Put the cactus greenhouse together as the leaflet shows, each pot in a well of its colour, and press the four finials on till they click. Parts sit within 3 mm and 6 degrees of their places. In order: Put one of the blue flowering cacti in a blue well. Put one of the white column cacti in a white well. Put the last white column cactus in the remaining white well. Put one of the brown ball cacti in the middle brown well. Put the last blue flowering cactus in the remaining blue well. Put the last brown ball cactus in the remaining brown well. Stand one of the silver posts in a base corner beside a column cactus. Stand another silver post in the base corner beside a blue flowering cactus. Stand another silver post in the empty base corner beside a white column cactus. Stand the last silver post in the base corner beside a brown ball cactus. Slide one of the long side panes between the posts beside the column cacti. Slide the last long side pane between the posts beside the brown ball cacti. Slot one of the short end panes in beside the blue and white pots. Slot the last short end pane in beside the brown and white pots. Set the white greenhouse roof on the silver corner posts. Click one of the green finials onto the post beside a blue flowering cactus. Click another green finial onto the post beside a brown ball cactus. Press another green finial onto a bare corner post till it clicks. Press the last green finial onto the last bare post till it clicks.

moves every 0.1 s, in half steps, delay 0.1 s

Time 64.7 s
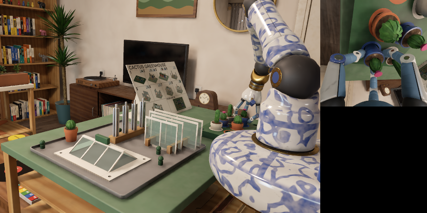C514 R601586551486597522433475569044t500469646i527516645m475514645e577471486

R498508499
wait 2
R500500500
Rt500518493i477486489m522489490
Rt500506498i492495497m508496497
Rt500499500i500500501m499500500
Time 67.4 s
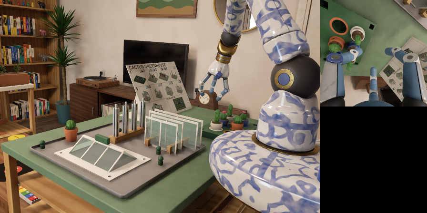C514 R552555536483596520427474563062t500461647i534519646m466519646e556448455

R394486467499494502500e464496466
R394494467499492502500e468500471
R397498467498492503500e468504475
R396498468500494504500
R394500467501494503500
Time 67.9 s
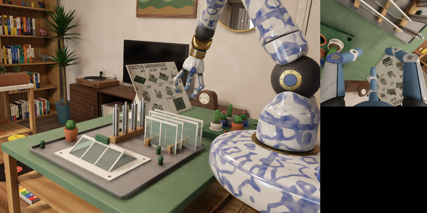C514 R524552528481596518423474558062t500461647i534519646m466519646e546449448

R395500466499494502500
R395500466499492502500
R394500467501492503500
R395500466501494503500
R397500467501494503500
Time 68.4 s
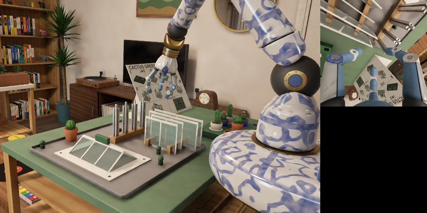C514 R493552518478596517420473553062t500461647i534519646m466519646e536453443

R397500467499494502500
R394498467499494502500
R394498467501492503500e456534484
R397500467500492504500e455536486
R397500467500494504500
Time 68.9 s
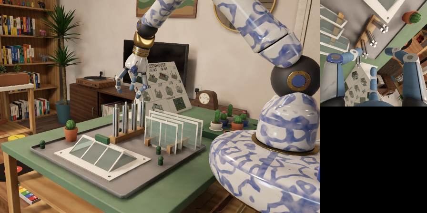C514 R468552510477596516417472549062t500461647i534519646m466519646e524461439

R394500467501494503500
R395500466501494503500
R397500467501492503500
R398502469500492504500
R398510469501494505500
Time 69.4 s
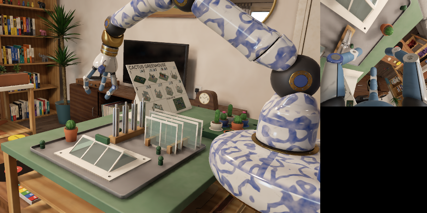C514 R440552501475596514415471544062t500461647i534519646m466519646e513476439

R403524472502494504500
R428556482501496503500
R456582493
R479582500
R494566503
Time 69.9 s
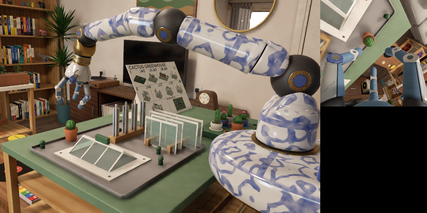C514 R421566496474596514414470541062t500461647i534519646m466519646e505496444

R498538503
hold
hold
R502500501
hold
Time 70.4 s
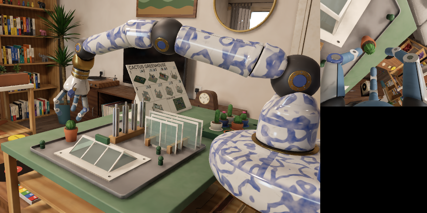C514 R420572496473595514414469541062t500461647i534519646m466519646e505498444

hold
hold
R502520501499498502500
R501544503
R501560503
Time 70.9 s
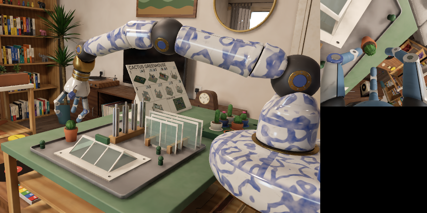C514 R421577497472595513414469541062t500461647i534519646m466519646e505500445

R500560500
R501550498
R500534500
R500516500
R500504500
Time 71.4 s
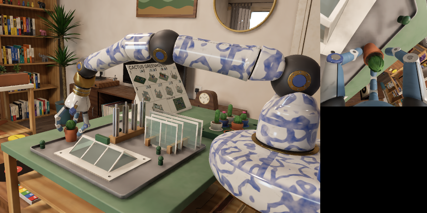C514 R421588497472595513414469540062t500461647i534519646m466519646e504506445

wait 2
R500500500t500503500i498499500m502499500
Rt500505500i493496500m507496500
Rt500505500i495497500m505497500
Rt500505500i496498500m504498500
R500500500t500505500i496498500m504498500
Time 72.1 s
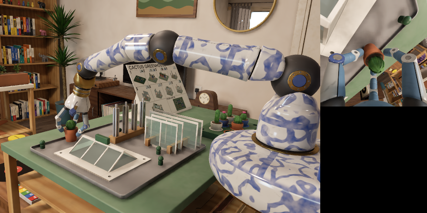C514 R421588497472595513414469540051t500466647i529517646m471516646e504506445

Rt500511496i486492495m514493495
Rt500522491i473484487m526485487
Rt500526488i468481481m531482482
Rt500523490i471483484m528484485
R502494501t500522491i473484485m526485486
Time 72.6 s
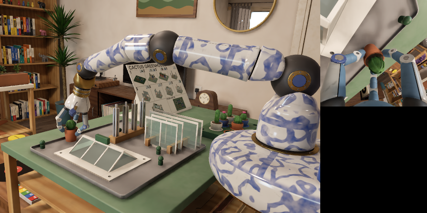C514 R421589497472595513414469540044t500470646i526516646m474514645e504506445

R502470501t500521491i474484486m525486487
R503438499t500520492i474485487m525486488e502464488
R504408498i475485487m524487488
R506392494
R509386496
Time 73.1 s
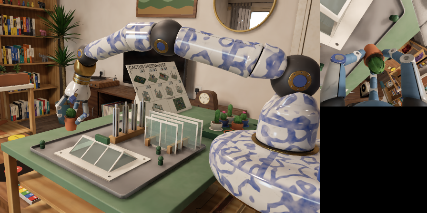C514 R421571496471595513414469540044t500470646i527516646m474515646e505496443

R513386498
R531396502
R555410508
R580438513
R600468518e548412472
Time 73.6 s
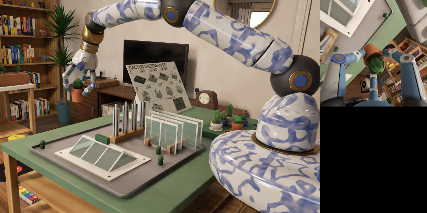C514 R432547497471595513414468540044t500470646i527516646m474515646e513475439

R611488519
R614496519
R614498521
R612500522
R612500522
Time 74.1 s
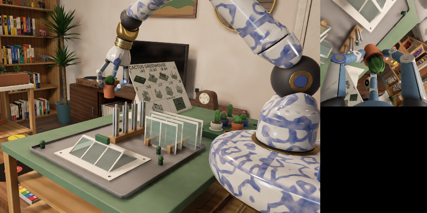C514 R462545503471595513414468540044t500470646i527516646m474515646e528456436

R613500520
R614500521501502498500
R614500521
R612498522
R612498522e545478502
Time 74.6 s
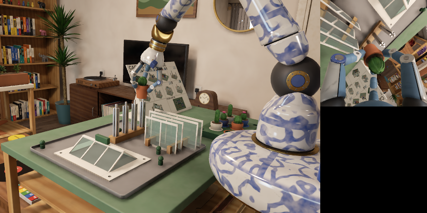C514 R492545508471595514415468541044t500470646i527516646m474515646e544446437

R612500522e542480503
R613500520499502497500
R613500523t500519493i476484488m523487489
R612504522
R610514521
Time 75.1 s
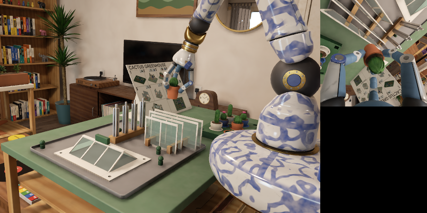C514 R522546514471595514415468541044t500469646i527515646m474514646e557441439

R608524520
R605534518
R601546516
R599554517
R596556518501502498500
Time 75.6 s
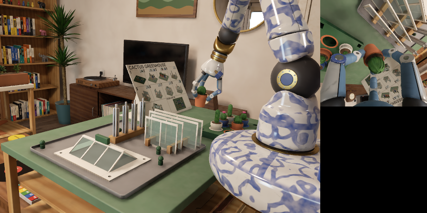C514 R549556518471595513415468542044t500469646i527515646m475514646e562443449

R596558518
R597558516i476486488m522488489
R595558515
R589558514
R569554512e519536555
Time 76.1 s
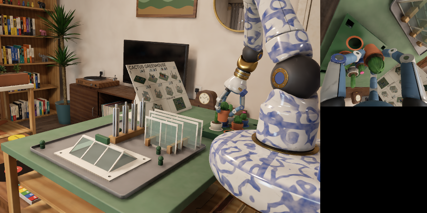C514 R576574523472595514415469542045t500469646i527515646m474514645e569451466

R546546508
R521528503
hold
hold
R500498500
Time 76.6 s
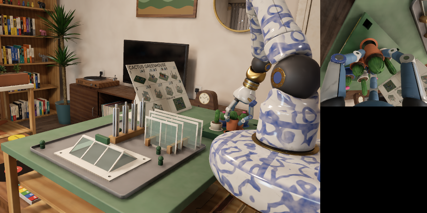C514 R580579523472595514415469542045t500469646i527515646m474514645e571455472

hold
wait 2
R500512500
R500526500
R500534500
R500532500
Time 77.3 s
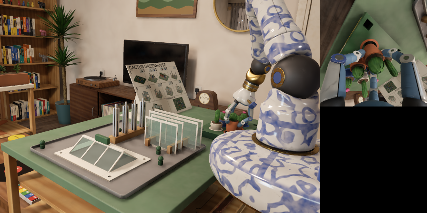C514 R580582524472595514415469542045t500469646i527515646m474514645e572458474

R501526498
R501518498
hold
R500502500
hold
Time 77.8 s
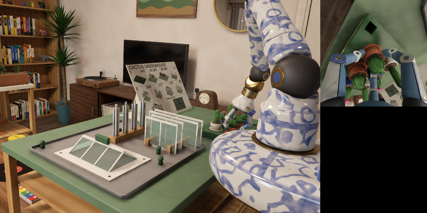C514 R580587523472595514415469542044t500469646i527515646m474515645e573460477

hold
Rt500514495i482488492m517490493
R500500500t500505498i494496498m506497498
Rt500499500i501500500m499500500
R502496501t500499500i501501500m499501500
R500482500t500498500i501501500m499501500
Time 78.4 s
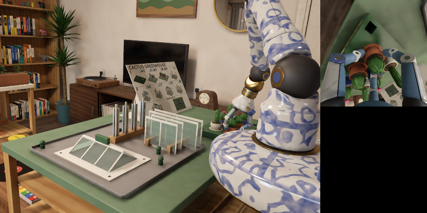C514 R580587523472595514415469542049t500467646i529517646m472516646e573460477

R500464500t500498500i501501500m499501500
R501446498t500498500i502501500m498501500
R500440500t500498500m497501500
R500446500t500498500m497501500
R500458500m498501500
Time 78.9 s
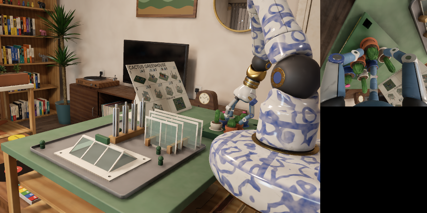C514 R580575523472595514415469542054t500464646i531518646m470517646e572453469

R500476500
hold
Ri501500500
hold
R496496500t500502500i498499500m502500500
R473484503499502497500t500508500i493496500m506497500
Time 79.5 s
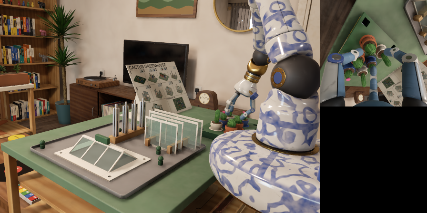C514 R580572523472595514415469542056t500464646i531518646m469518646e571451467

R447470504497504494500t500511500i490495500m509495500
R421460506495504493500t500506498i491495498m508495498e448486461
R405452506495504493500t500501500i499500500m500500501e444488457
R398454506495504493500t500502501i498499501m502499501e445492459
R395460507495506493500t500507498i491495497m509495497
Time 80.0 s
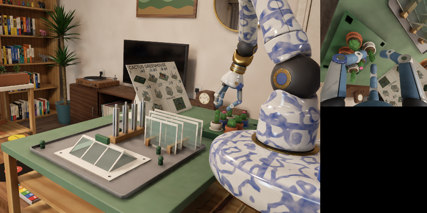C514 R560561525479597511415476546038t500473646i523513646m476514646e559448457

R390470507493506492500t500519492i476486487m524486487
R388478507493506492500t500501500i499499500m501499500
R387486509493506492500t500494503i509505504m492504504
R387494509495506493500m488507507
R388498507495506493500t500496502
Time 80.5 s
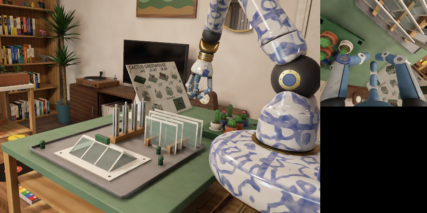C514 R533556527487599507416485552026t500478645i517510645m482510645e543453453

R386500506495506493500e435546502
R386500506495506493500e435552505
R388500507495506493500e439556509
R389500508495506493500
R391502509495506493500
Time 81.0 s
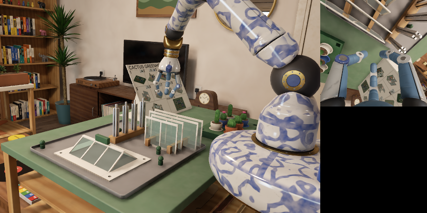C514 R501555529497600502418496558033t500475647i521512646m479512647e527467455

R409510506496504495500
R434514504498502496500
R466510504
hold
R500500500
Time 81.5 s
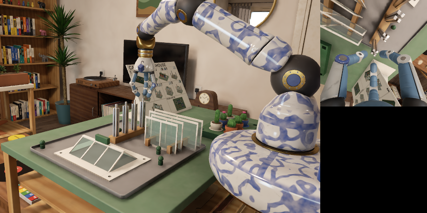C514 R486558530501600500420501559033t500475647i521512646m479512647e521478459

hold
hold
hold
R501520503
R498542503499502502500
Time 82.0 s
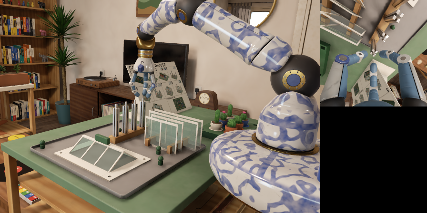C514 R486561530500600500420500559033t500475647i521512646m479512647e521479459

R498560503
R500566500
R501566498
R500558500e486530504
R500544500
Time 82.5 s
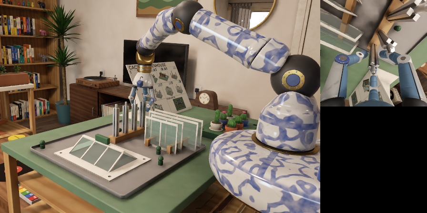C514 R485576531500600499420500560033t500475647i521512646m479512647e519486462

R500532500
R500516500
hold
hold
hold
Rt500503500i499499501m503499500
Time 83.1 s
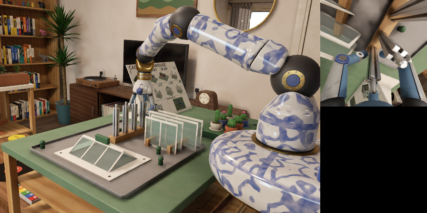C514 R485580531500600500420500560033t500475647i521512646m479512647e518488462

R500500500t500505500i497498501m505497500
Rt500505500i496498500
Rt500505500i495497500m505497500
Rt500504500i495497500
Rt500503499i496498498m504498498
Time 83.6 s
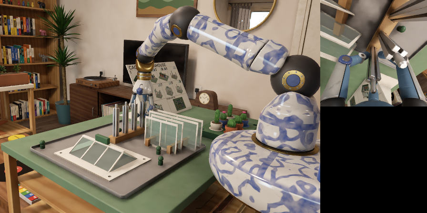C514 R485580531500600500420500560020t500482647i517510647m485509647e518488462

Rt500507497i491495495m509495495
R500496500t500511495i487492492m514492492
R502476501t500511494i486492492m514492492
R510456503t500511495i485492492m515492492
R538456517
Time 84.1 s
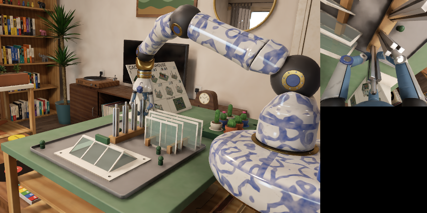C514 R487574531499600500420500560016t500485646i516508646m487508646e519485461

R570470535t500510495i484492492
R592482545
R598490547
R600492547
R601494548e535494531
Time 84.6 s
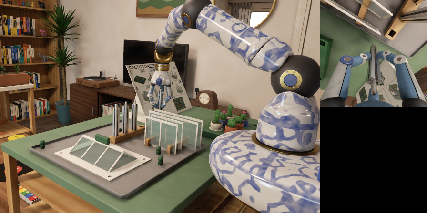C514 R509571542499600499420500560016t500485646i515508646m487507646e528479468

R601492548501500498500
R600492548
R600492548
R601494548
R600494548
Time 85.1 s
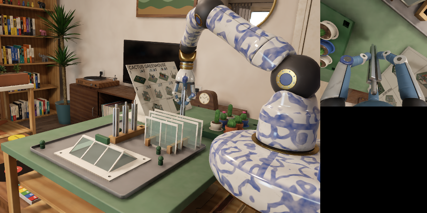C514 R536569555500600500420500560016t500485646i515508646m487507646e540479478

R600494548
R600492548i484493492e549520539
R601492548
R600494548
R601494546501500498500
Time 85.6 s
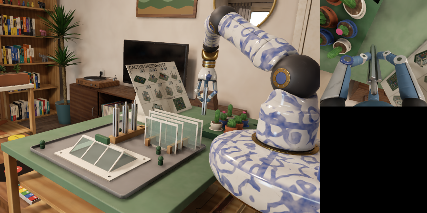C514 R562567567500600499420500560016t500485645i515508646m486507646e555485489

R600494548
R594496545m516493491
R578508537
R554516526
R527512513
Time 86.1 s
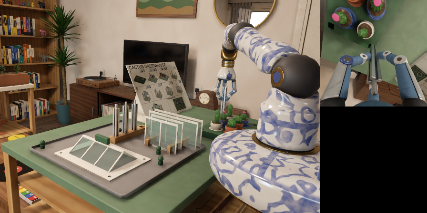C514 R584569578500600499420501560016t500485645i515508646m487508646e573497498

R509504505
hold
hold
hold
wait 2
R502514501501500503500
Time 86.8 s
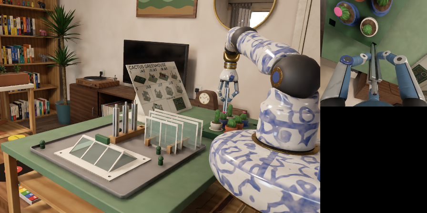C514 R585569578500600500420500560016t500485645i515508646m487508646e574498498

R502528501502502504500
R502530501
R499520502
R500510500
Ri484494491m516493491
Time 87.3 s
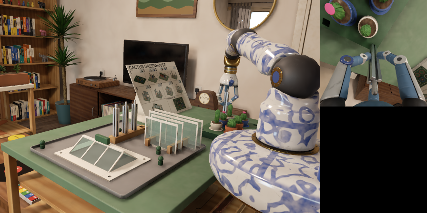C514 R585575579499600501420499561016t500485645i515508646m487508646e574500499

hold
hold
R500508500499500502500
R500516500
R500520500
